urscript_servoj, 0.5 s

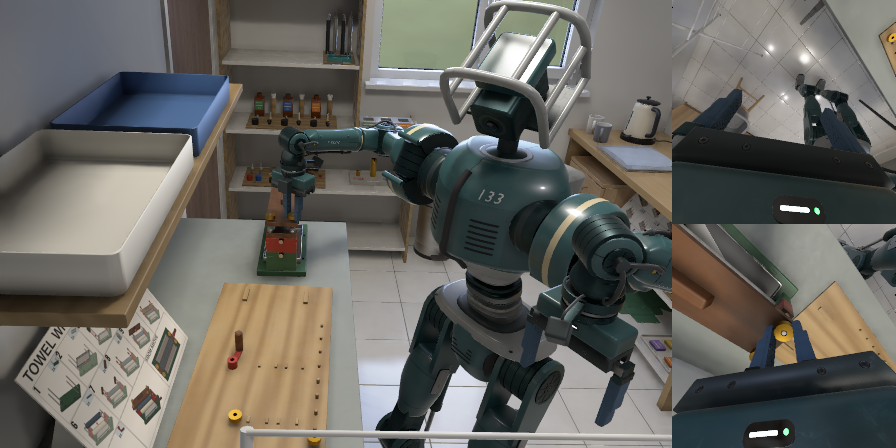R joints 111 120 -105 122 -97 98 159, 221 -512 197, 0 0 -100, -41 91 0, 24. L joints 19 104 6 121 115 -104 33, 298 388 370, 0 0 -100, 0 -100 0, 110. Torso joints 485. Base. Camera 864 690 887, -48 -74 -47, -85 53 4
servoj([1.9441, 2.0944, -1.8411, 2.1287, -1.6987, 1.7143, 2.7716]) # right
rq_move(199) # right
servoj([0.3249, 1.8150, 0.1071, 2.1150, 2.0075, -1.8100, 0.5709]) # left
rq_move(0) # left
set_torso([0.485])
set_base([0.000, 0.000, 0.0000])

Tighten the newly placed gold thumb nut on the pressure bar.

servoj([1.9266, 2.0931, -1.8377, 2.1277, -1.6968, 1.6990, 2.1070]) # right
rq_move(164) # right
servoj([0.3267, 1.8121, 0.1040, 2.1170, 2.0047, -1.8097, 0.5720]) # left
set_torso([0.486])
